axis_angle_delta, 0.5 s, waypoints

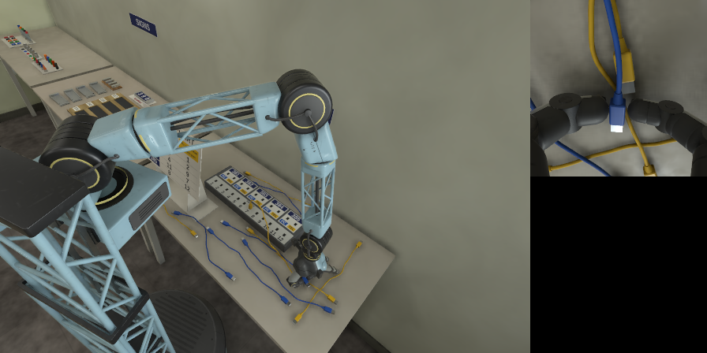R 328 -533 7, -1 -2 -100, 80 -60 1, 16, tips 0 -21 158, 30 125 157, 0 19 160, -30 125 156. Base. Camera -250 -558 1050, 68 26 -69, 41 -91 6

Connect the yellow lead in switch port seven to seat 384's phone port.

rotation: 0.97 -0.24 0.08 0.9; gripper: 0.0; thumb: 0.0 0.3 -0.1; index: 0.0 -0.3 0.3; middle: 0.0 -0.7 -0.2; ring: 0.0 -0.5 0.4
base: 0.0 0.0 0.0
